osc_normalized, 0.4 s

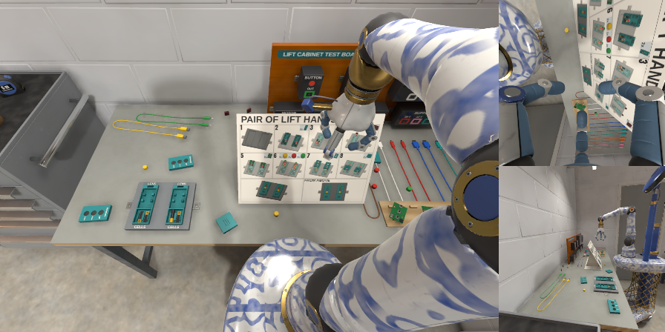R 379 -55 289, -1 1 -100, 80 -60 -1, 55, tips 0 -36 137, 31 18 137, -30 18 137. Base. Camera 12 151 727, 58 0 -82, 0 -100 0

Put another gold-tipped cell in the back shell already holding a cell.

[-0.007, -0.544, -0.206, 0.002, -0.002, -0.057, 0.22, 0.000, 0.000, 0.000, 0.000, 0.000, 0.000, 0.000, 0.000, 0.000, 0.000, 0.000, 0.000]
